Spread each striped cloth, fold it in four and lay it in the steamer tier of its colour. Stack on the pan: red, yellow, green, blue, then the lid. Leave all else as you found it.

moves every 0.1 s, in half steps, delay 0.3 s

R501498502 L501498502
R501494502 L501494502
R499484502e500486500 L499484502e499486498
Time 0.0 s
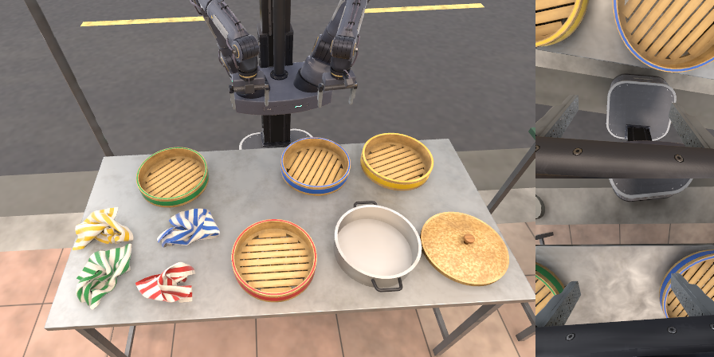C549 R481709515500600500599500513110e441630579 L561715523500600500401500487110e585631592

R499470502e500468500 L499470502e499468498
R501456502e500458500 L499456502e499458498
R501448502e500458500 L501448502e501458502
R501450502e500460500 L501450502e501460502
R501456502e500460500 L501456502e500460500
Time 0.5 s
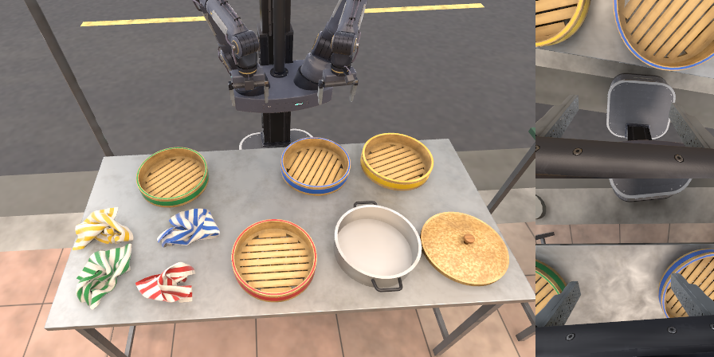C549 R481704515500600500599500513110e441627580 L561710523500600500401500487110e585627593

R501460502e500458500 L500460500e499460498
R499462502e499460498 L501462502e499460498
R498460501e499460498 L499460502e499460498
R499458502e502460499 L499458502e499460498
R501460502e502460499 L501460502e499460498
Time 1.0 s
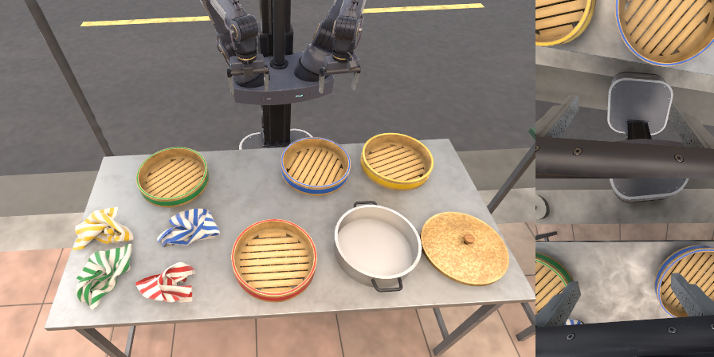C549 R481691515500600500599500513110e441613580 L561697522500600500401500487110e585614593

R501458502e499458498 L501460502e499458498
R501466502e501458496 L501466502e499458496
R501480502e501468496 L501478502e499470496
hold
R499498502
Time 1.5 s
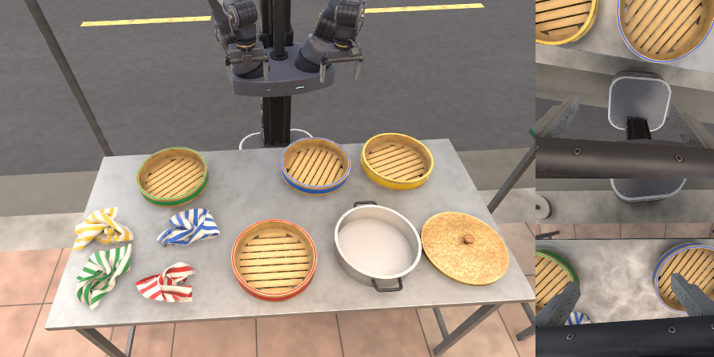C549 R481680515500600500599500513110e441602580 L561686523500600500401500487110e585602593

hold
L499498502
L499498502
B501499500
B506494499
B513485498
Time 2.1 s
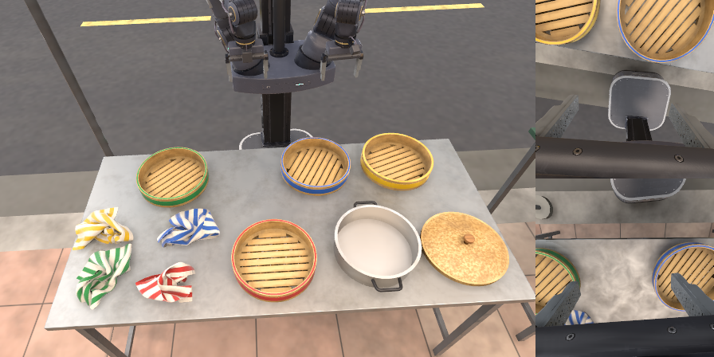C549 R481679515500600500599500513110e441601579 L561686523500600500401500487110e585601592

B521476497
B528469496
B534462495
B538457495
B541454495
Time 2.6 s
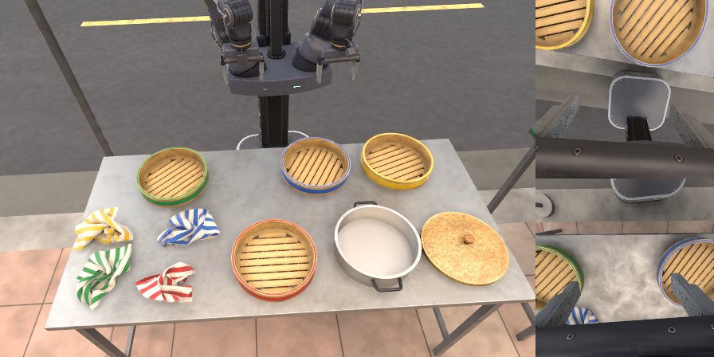C549 R473679508500600500599500512110e432601570 L554685515500600500401500488110e576601582

B542453494
B543452494
B541454495
B539456495
B534462495
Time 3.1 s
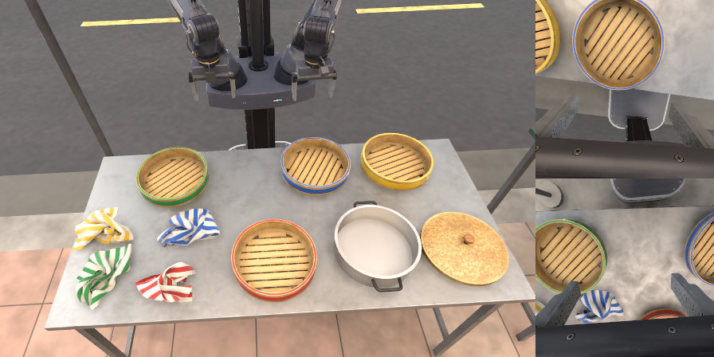C549 R449680483500600500599500510110e409601547 L529686488500600500401500490110e553601555

B529468496
B523474497
B515483498
B508491499
hold
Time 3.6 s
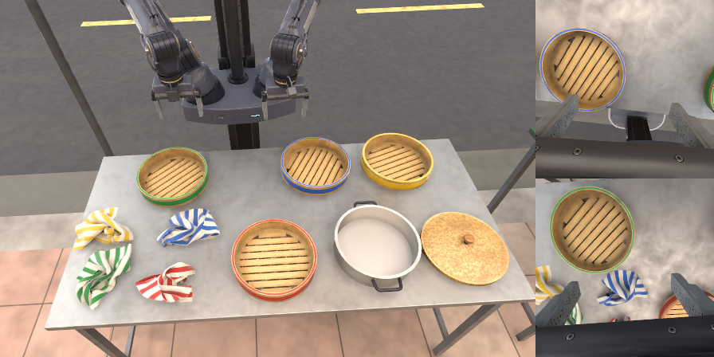C549 R427679462500600500600500508110e390600528 L508685466500600500400500492110e534601534

hold
hold
hold
hold
hold
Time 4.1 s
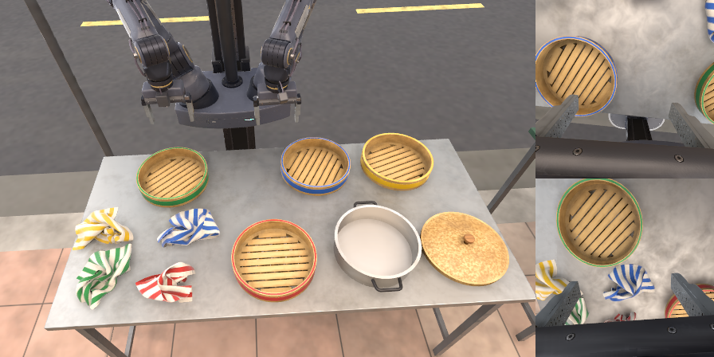C549 R424679460500600500600500508110e388600526 L505685464500600500400500492110e532601532

hold
R498516494500486500495
R496532485500470500491
R494538481500464500500
R495536483500464500486
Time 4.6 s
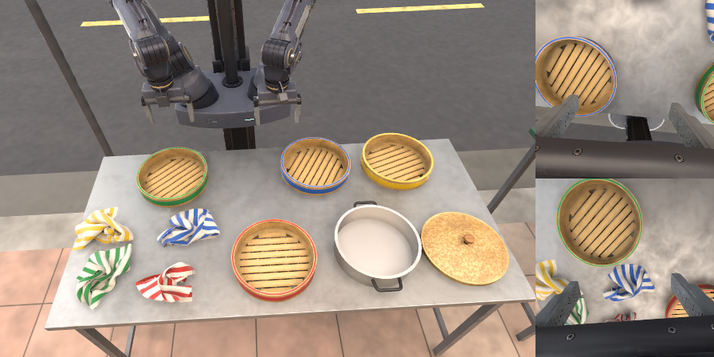C549 R424681459500600500599500512110e388601525 L505685463500600500400500492110e532601532

R496536485500464500500
R493536483498464501495
R495536483498466501500
R495538483500466500495
R495536483500466500500
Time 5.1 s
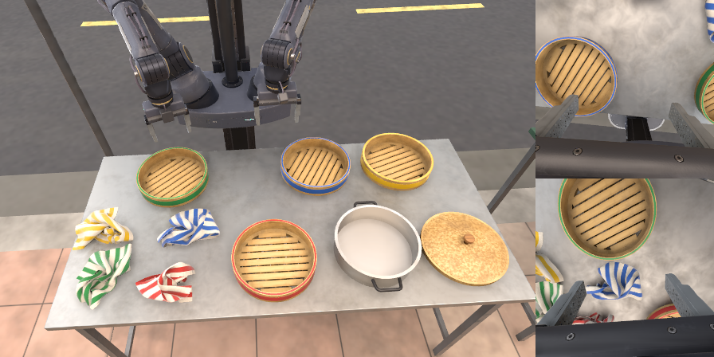C549 R422691453500600500589500545091e389603517 L505685463500600500400500492110e532601532

R493536483499464498496
R495536483499466498500
R495536483498466501495
R495536483498464501500
R495536483500464500495
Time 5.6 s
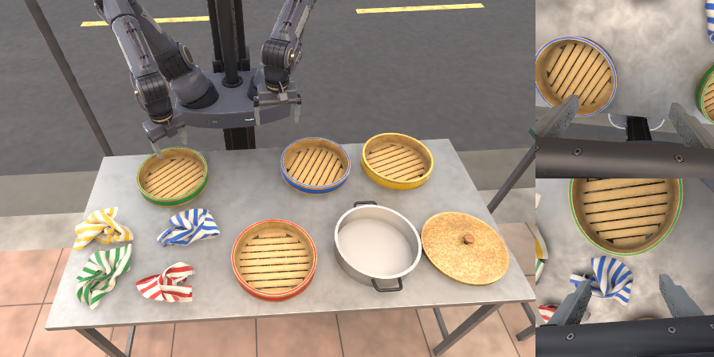C549 R421702448501600501569499572082e388607509 L505685463500600500400500492110e532601532

R493536483500466500500
R493536483500466500496
R495536483498466501500
R495536483498466501495
R496536485500466500500
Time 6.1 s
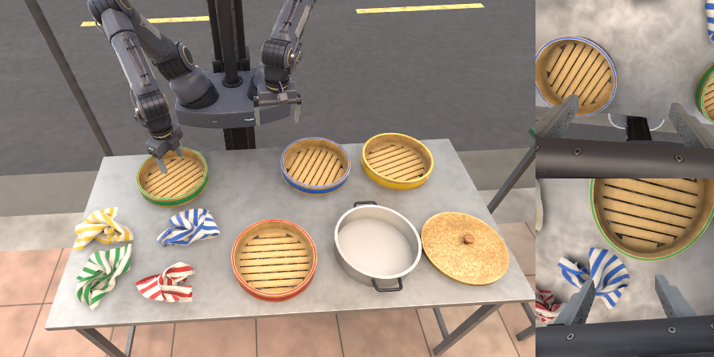C549 R419713443500600501541499591068e388612501 L505685463500600500400500492110e532601532

R495538483500464500495
R495536483500466500500
R495536483500466500496
R495536483498466499500
R493536483498464501495
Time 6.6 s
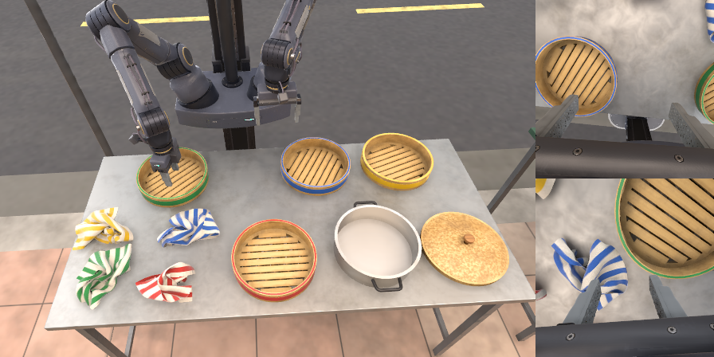C549 R418723437500600501509499600058e386619492 L505685463500600500400500492110e532601532

R495536483500464500500
R494536481500466500495
R495536483500466500500
R495536483498466501495
R495536483498464501500
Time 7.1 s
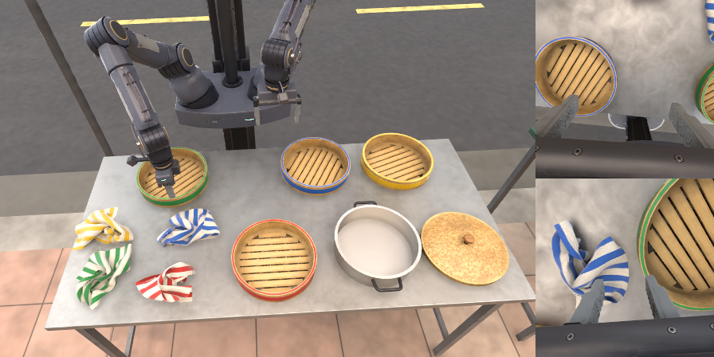C549 R416734432500600501475499597044e385627485 L505685463500600500400500492110e532601532

R495536483500466500496
R495538483500466500500
R495536483499466498495
R493536483499464498500
R496534485498466501500
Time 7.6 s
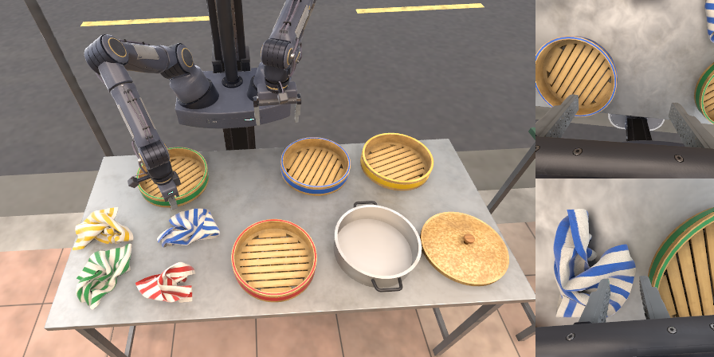C549 R415744427500600500445499584035e383636479 L505685463500600500400500492110e532601532

R497520490498480501500
hold
hold
R501498502
hold
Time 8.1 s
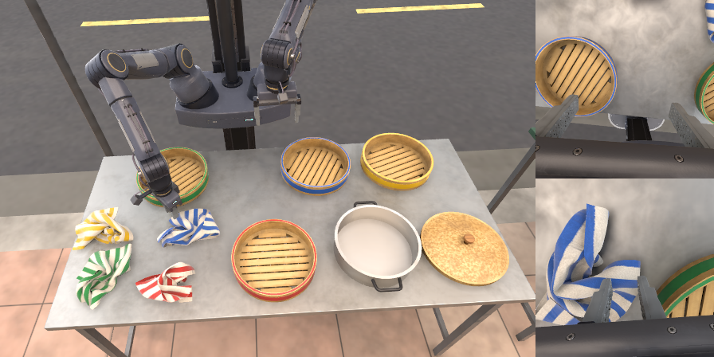C549 R414751423500600500427500569030e382643475 L505685463500600500400500492110e532601532

hold
hold
R501496502
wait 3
R501522504
R502546506
R501554504501500502500
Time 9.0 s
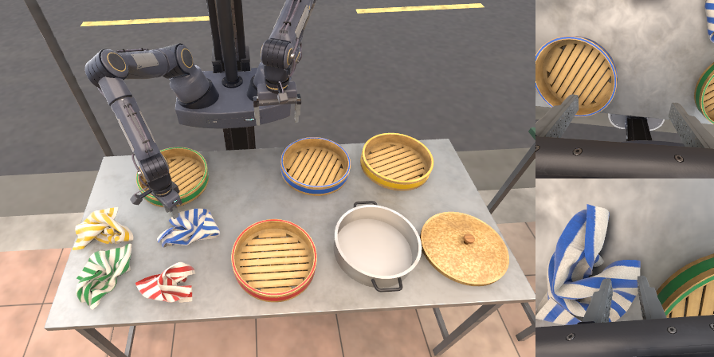C549 R414751423500600500428500569030e382643475 L505685463500600500400500492110e532601532

R503548503
R503530503
hold
hold
hold
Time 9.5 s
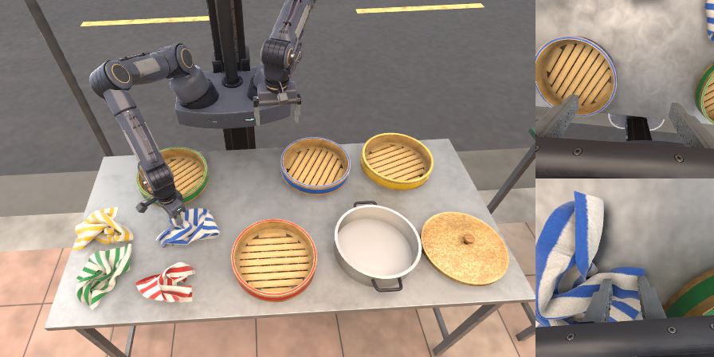C549 R414763424500600500428499569030e384650471 L505685463500600500400500492110e532601532

hold
R501500502
R501502502
R501504502
R501506502
R501506502
R501504502
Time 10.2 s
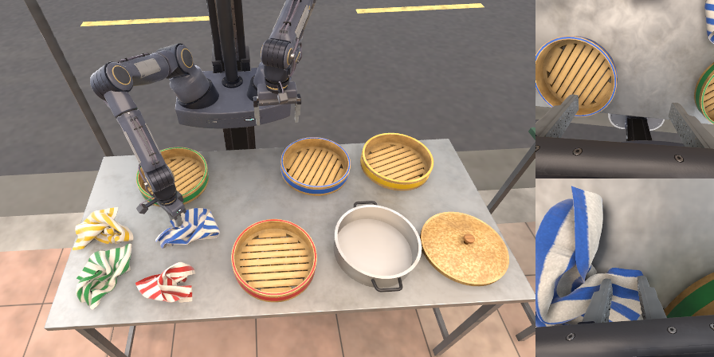C549 R414764424500600500428500569030e384651471 L505685463500600500400500492110e532601532

hold
hold
R501504502500500500494
hold
hold
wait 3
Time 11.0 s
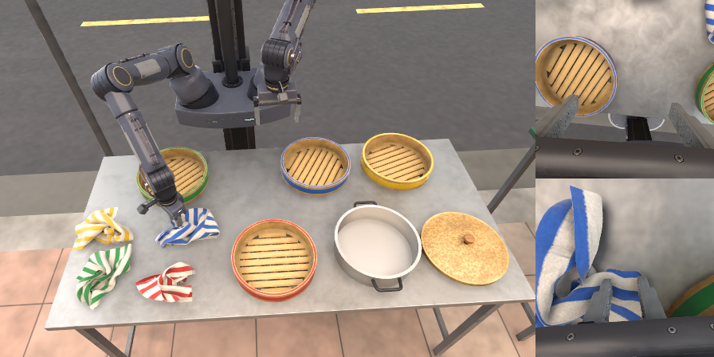C549 R414764424499600500428500569026e384651471 L505685463500600500400500492110e532601532

R499504504500500500494
hold
hold
hold
R499504502502500499494
hold
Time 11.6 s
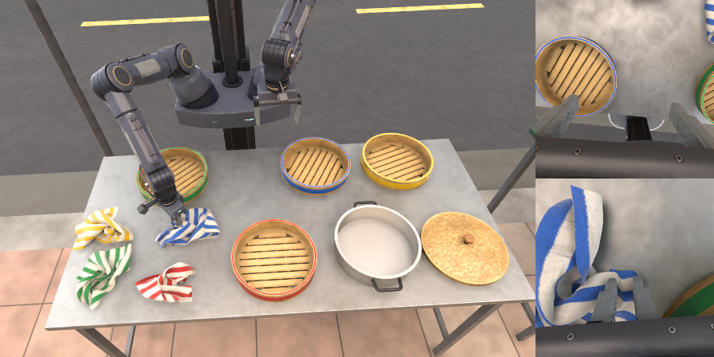C549 R414764424499600499428500569018e384651471 L505685463500600500400500492110e532601532

R501506504500500500497
hold
R499504504500500500497
hold
R499504504502500499505
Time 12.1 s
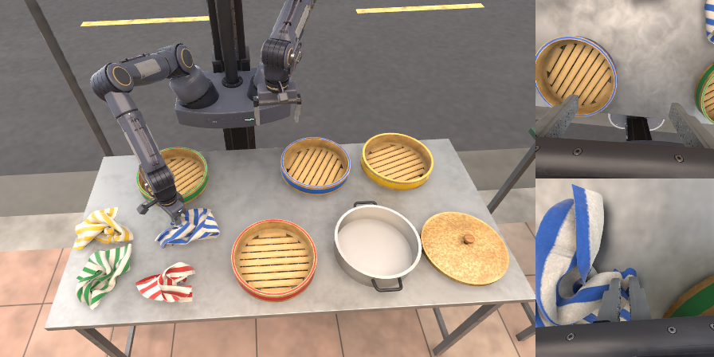C549 R414764424499600500428500569009e384651471 L505685463500600500400500492110e532601532

hold
R501504504500500500495
hold
hold
hold
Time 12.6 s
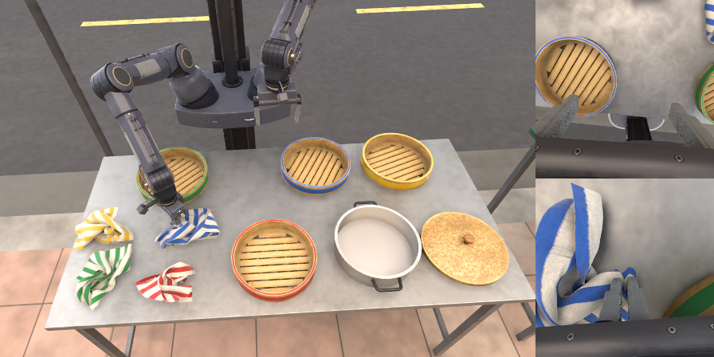C549 R414764424500600500428500569007e384651471 L505685463500600500400500492110e532601532

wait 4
R499506502
hold
hold
R501480502
R501460504
R504444505
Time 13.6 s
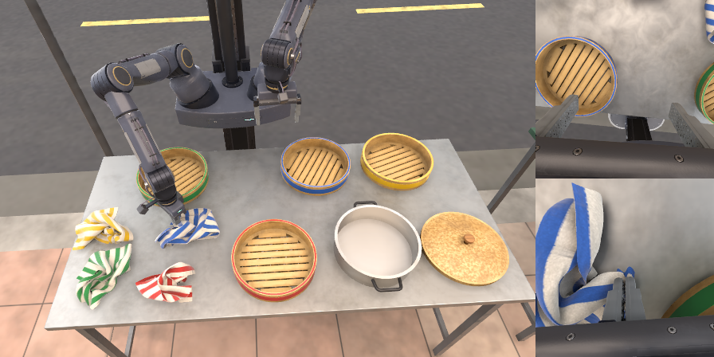C549 R414764424500600500428500569002e384651471 L505685463500600500400500492110e532601532

R506440507
R507436504
R507434504502500499500
R508428506502506499500
R510422505500514500500
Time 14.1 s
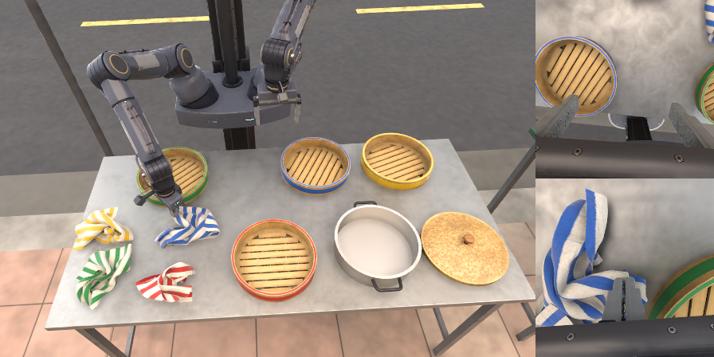C549 R415750424500600500428500569001e383641476 L505685463500600500400500492110e532601532

R514416506500518500500
R519408507500518500500
R521406508500516500500
R521404508500518500500
R524404510500518500500
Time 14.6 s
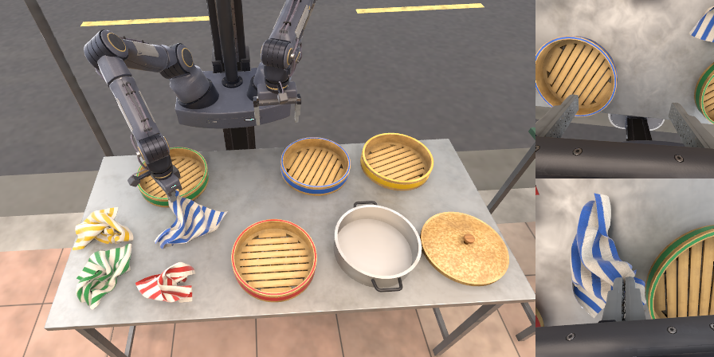C549 R419729426500600500436500577001e384629483 L505685463500600500400500492110e532601532

R526408509500518500500
R526416511502518499500
R526424511502516499500
R529432513500516500500
R531436514500518500500
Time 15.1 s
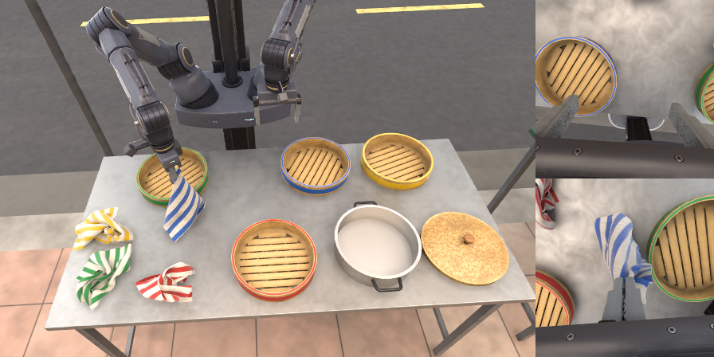C549 R425703428500600500450500587001e388619492 L505685463500600500400500492110e532601532

R534438515500520500500
R535442515500520500500
R540444517500518500500
R541450519500518500500
R543452521500518500500
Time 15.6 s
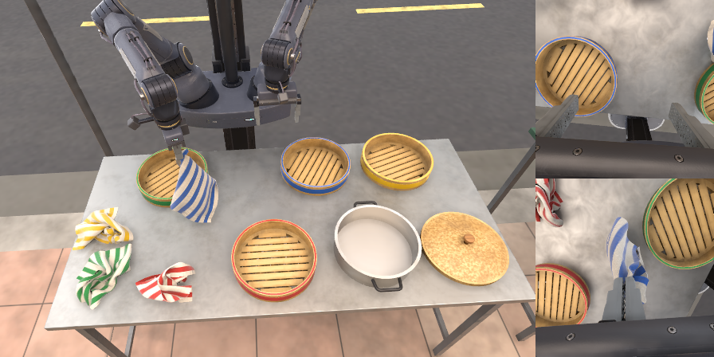C549 R434686431500600500466500594001e392614496 L505685463500600500400500492110e532601532

R545454520500518500500
R548458522500518500500
R546464522500516500500
R527478515500510500500
hold
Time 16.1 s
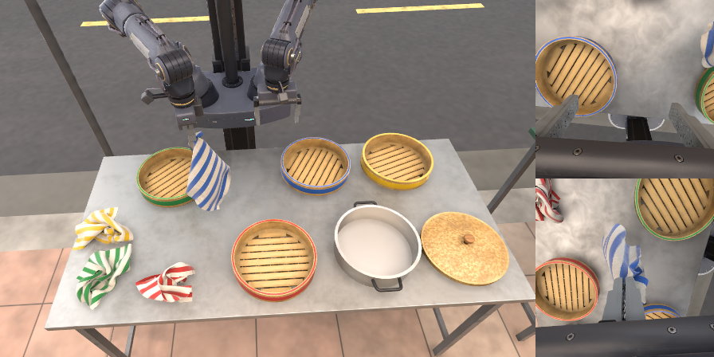C549 R447673436500600500482500598001e399611498 L505685463500600500400500492110e532601532

hold
hold
hold
hold
hold
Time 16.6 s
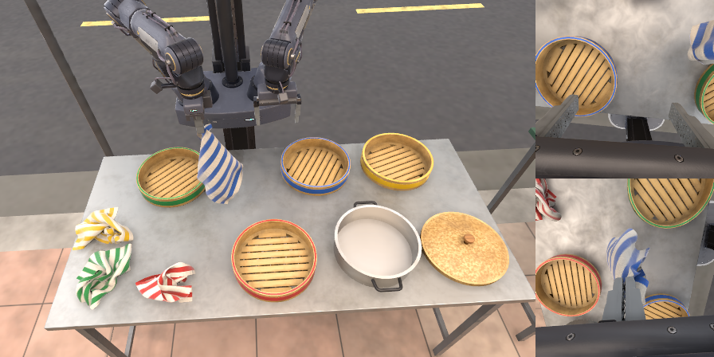C549 R450671438500600501487499599001e401610498 L505685463500600500400500492110e532601532

hold
hold
hold
hold
hold
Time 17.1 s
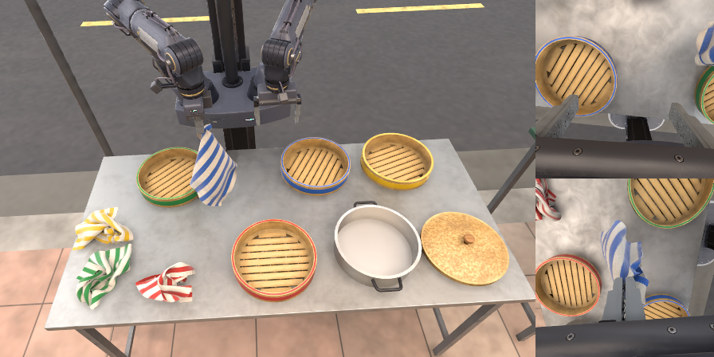C549 R450671438500600501487499599001e401610498 L505685463500600500400500492110e532601532

hold
hold
hold
hold
hold
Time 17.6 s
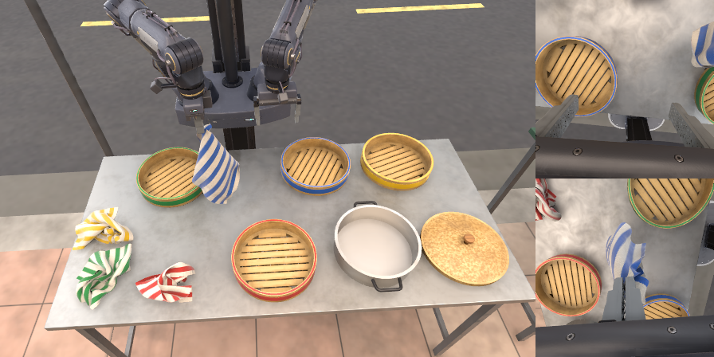C549 R450671438500600501487499599001e401610498 L505685463500600500400500492110e532601532

hold
hold
hold
hold
hold
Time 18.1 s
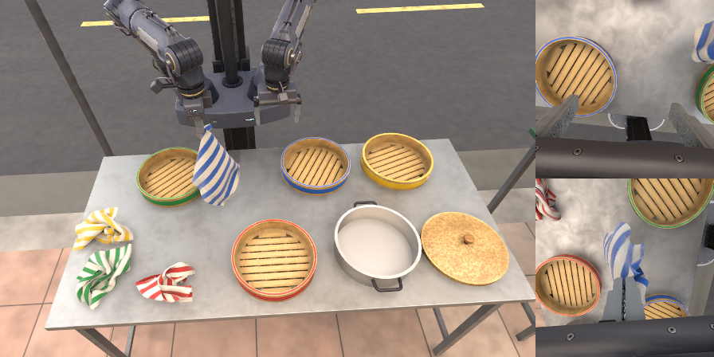C549 R450671438500600501487499599001e401610498 L505685463500600500400500492110e532601532

hold
hold
hold
hold
hold
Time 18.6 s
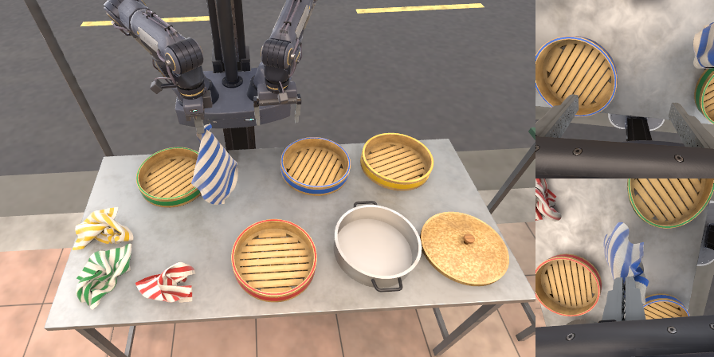C549 R450671438500600501487499599001e401610498 L505685463500600500400500492110e532601532

hold
hold
hold
hold
hold
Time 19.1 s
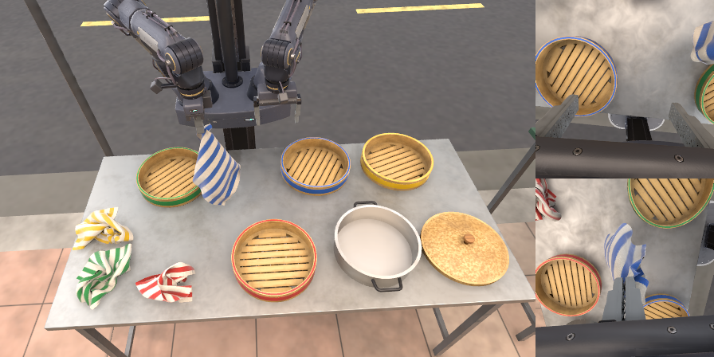C549 R450671438500600501487499599001e401610498 L505685463500600500400500492110e532601532

hold
hold
hold
hold
hold
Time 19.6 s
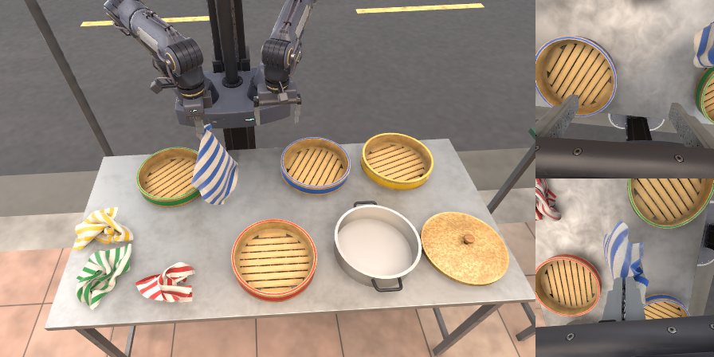C549 R450671438500600501487499599001e401610498 L505685463500600500400500492110e532601532

hold
hold
hold
R499498502500508500500 L492508500505490509496
R499498502500516500500 L484516501510482520492
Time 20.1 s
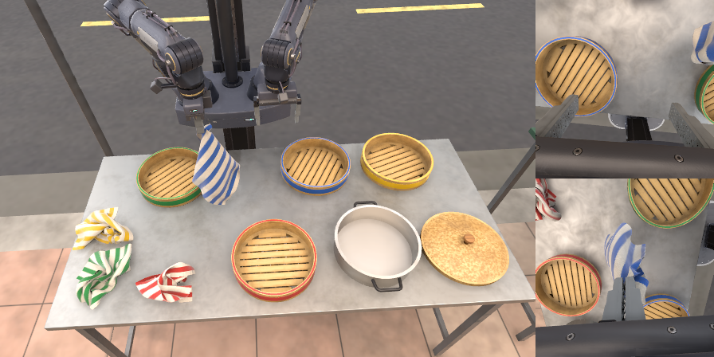C549 R450671438500600501487499599001e401610498 L505685463500600500400500492110e532601532

R501500502500518500500 L481520499513478523500
R501500502500518500500 L484518501512478521487
R499498502498518501500 L481518499513478523500
R499498502498518499500 L481518499511480524496
R499498502499518498500 L481518499511478524500
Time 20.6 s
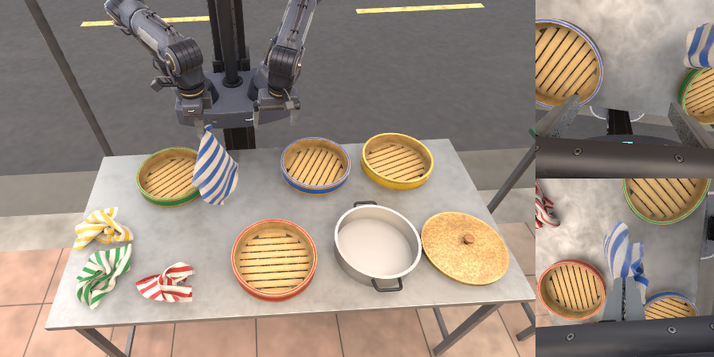C549 R450671438500600501499499600001e401610499 L501690463484598508404486476097e533602528

R499498502500518500500 L481516499512478521496
R501498502500518500500 L483516499512480521500
R501498502500518500500 L483518499511480524496
R499500502500518500500 L483518499513478523500
R499500502500516500500 L481516499512478521495
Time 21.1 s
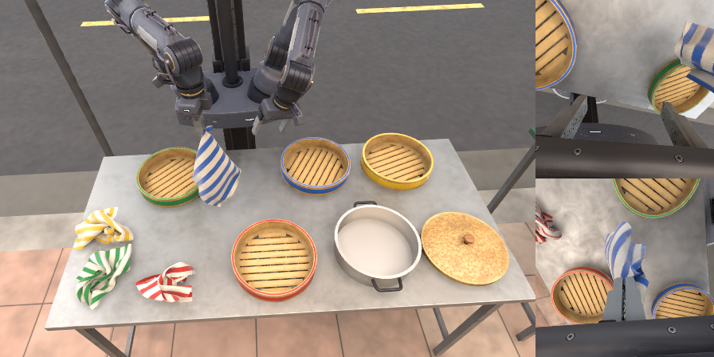C549 R450671438500600500516500599001e401609500 L496695462461591514416471455089e535605522

R499498502500518500500 L480514497511478522500
R499498502500518500500 L482514497511478524496
R499498502500518500500 L482516497513478523500
R501498502500518500500 L482516497513478523496
R501498502500518500500 L482516495513478523500
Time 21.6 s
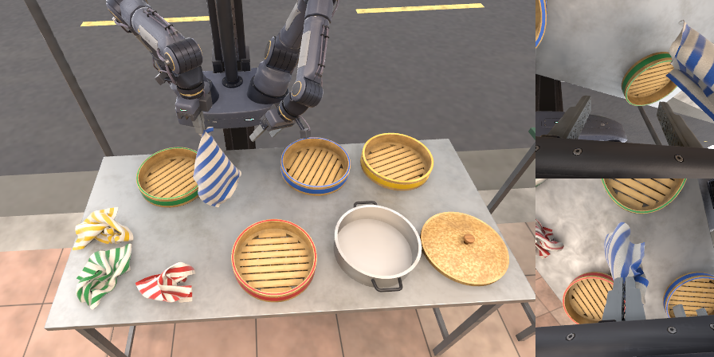C549 R450671438500600500533500594001e402609500 L491699461439578513435460435076e539609517

R499500504500518500500 L484514494513478523496
R499500502500518500500 L484514496511480522500
R499498502500518500500 L484514496511480522496
R499498502500518500500 L484514494513478523500
R501498502500516500500 L484514494512478521495
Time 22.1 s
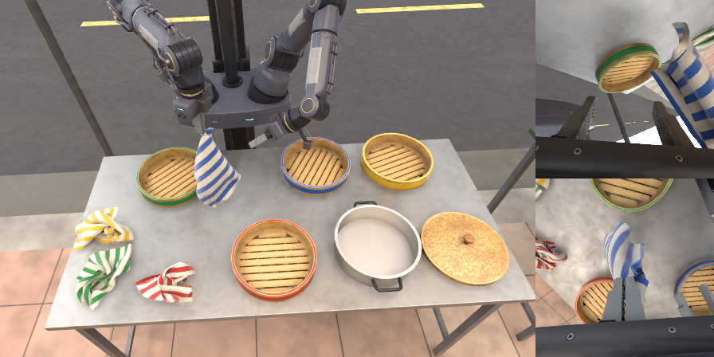C549 R450671438500600500549500587001e403608501 L487704459422562507459458419068e544614511

R501498502500518500500 L484514494511478522500
R499498502500518500500 L484516494511478524496
R499498502500518500500 L486514494512478521500
R499500502500518500500 L486514494512478521496
R499500502498518501500 L486514494513480523500
